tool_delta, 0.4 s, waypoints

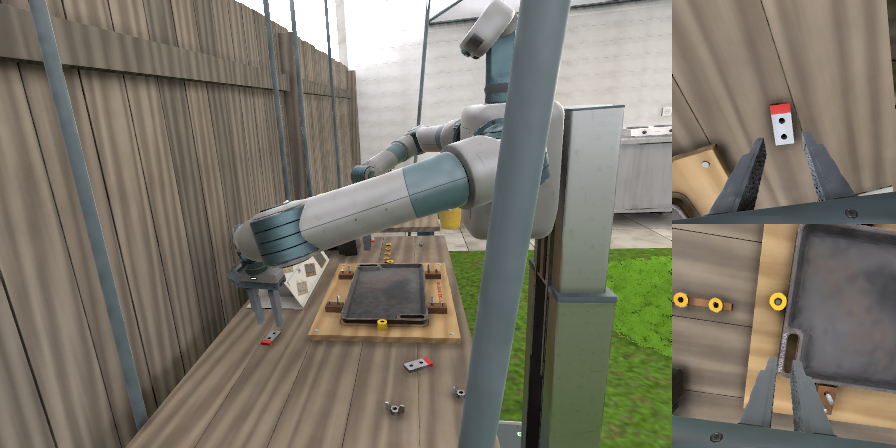R 78 482 1406, 0 100 0, -17 0 -99, 17. L -224 535 998, 6 99 16, -94 0 33, 46. Base. Camera 1372, -2 27 96, 100 8 0

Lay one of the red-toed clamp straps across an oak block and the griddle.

R500500500 L509500540501499503500 B500500500
